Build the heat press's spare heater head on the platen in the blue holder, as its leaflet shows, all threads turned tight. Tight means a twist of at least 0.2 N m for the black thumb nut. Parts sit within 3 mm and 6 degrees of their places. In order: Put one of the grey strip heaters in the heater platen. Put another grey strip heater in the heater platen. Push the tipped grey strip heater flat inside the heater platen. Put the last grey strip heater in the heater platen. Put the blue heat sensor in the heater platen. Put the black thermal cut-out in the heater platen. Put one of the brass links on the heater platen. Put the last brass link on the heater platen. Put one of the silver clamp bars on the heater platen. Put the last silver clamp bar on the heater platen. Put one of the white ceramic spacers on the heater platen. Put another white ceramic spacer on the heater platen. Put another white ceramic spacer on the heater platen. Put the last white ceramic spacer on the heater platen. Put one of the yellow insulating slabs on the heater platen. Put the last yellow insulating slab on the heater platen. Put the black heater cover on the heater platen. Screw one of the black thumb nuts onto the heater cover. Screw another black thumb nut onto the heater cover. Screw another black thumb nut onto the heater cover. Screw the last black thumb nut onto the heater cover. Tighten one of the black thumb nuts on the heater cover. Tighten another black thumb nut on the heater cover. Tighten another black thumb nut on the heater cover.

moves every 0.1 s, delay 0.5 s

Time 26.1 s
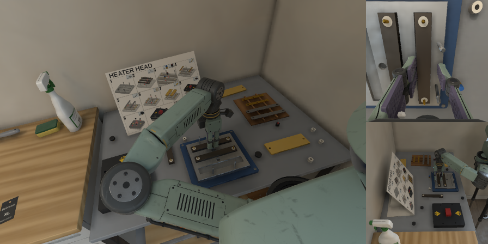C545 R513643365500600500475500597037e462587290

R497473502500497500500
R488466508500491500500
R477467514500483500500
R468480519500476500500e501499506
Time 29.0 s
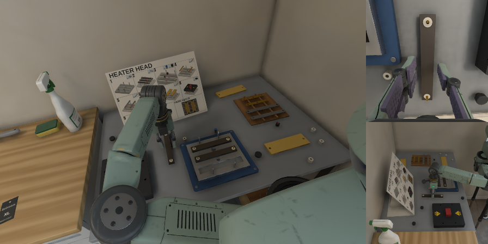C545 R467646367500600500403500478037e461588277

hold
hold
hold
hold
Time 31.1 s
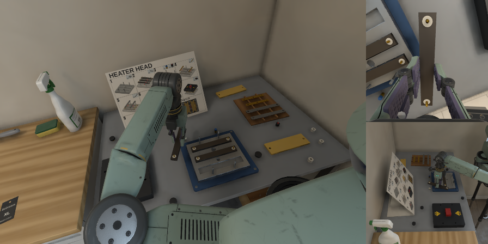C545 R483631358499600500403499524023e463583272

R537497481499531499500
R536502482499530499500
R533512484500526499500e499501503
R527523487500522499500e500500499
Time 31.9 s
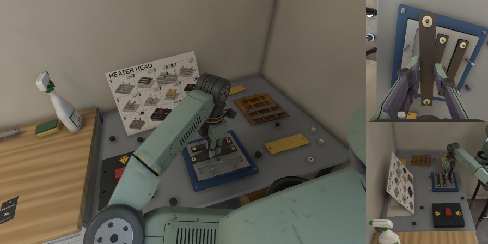C545 R513628342499600500457499590023e461590272

hold
hold
R500500500
R500502500
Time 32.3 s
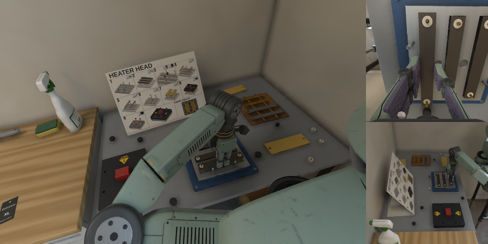C545 R519640339500600500474500597023e460591272

R501503500
R501504500
R500504500
R500504500
R500504500
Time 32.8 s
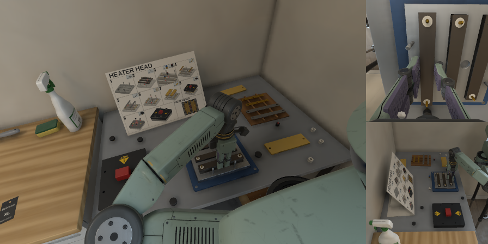C545 R519641339500600500474500597023e460592272

R500504500
R500503500
R500502500
R500502500501500500510
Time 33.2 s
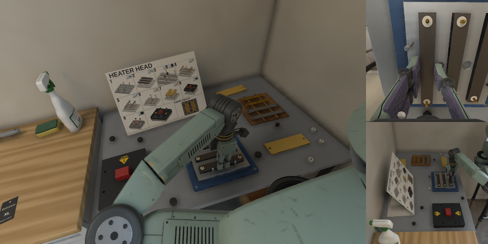C545 R519643339500600500474500597023e459593273

R500501499500500500509
hold
R500500501500500500500
R500500501
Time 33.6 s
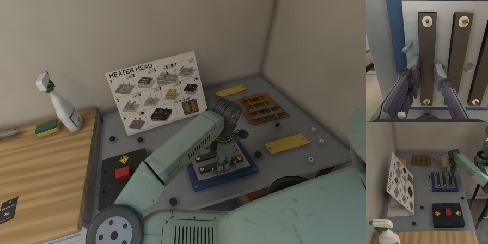C545 R519644339500600500474500597023e459594273

hold
hold
hold
hold
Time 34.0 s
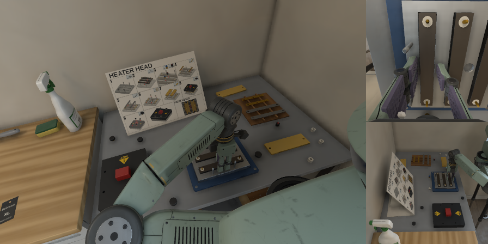C545 R519644339500600500474500597033e459594273

R500489500
R500478503500498500486
R500473518500490500500
R500475534500482500500
R500481545500476500500
R500487549500473500500e507486543
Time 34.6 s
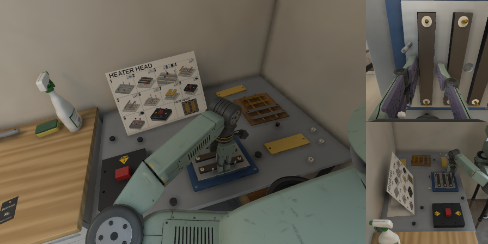C545 R519644339500600500474500597033e459594273

R500490551501472500500e507495547
R500493552501472500500e507502548
R500498551501473501500e510500544
R501505548501474500500
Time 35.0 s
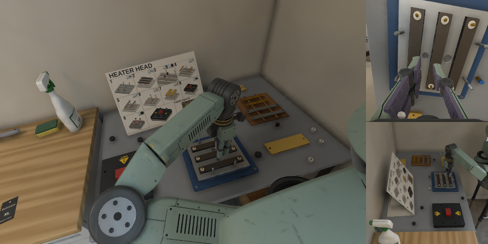C545 R520632352500600500453500588019e463583282

R500517537501480500500
R499526524501487500500e501514520
R500530512501493500500e494527514
R500528505501497500500e494524508
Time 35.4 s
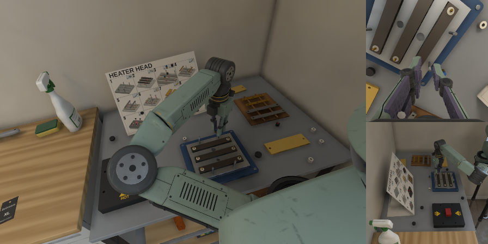C545 R520629371500600500424500566019e465582297

R500517501e497512503
R500506500
hold
hold
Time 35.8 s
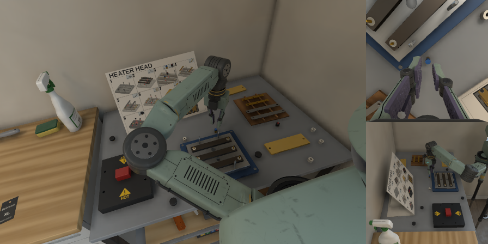C545 R520638385500600500410500543019e468587312

R500504500
R500508500
R500510500
R500509500
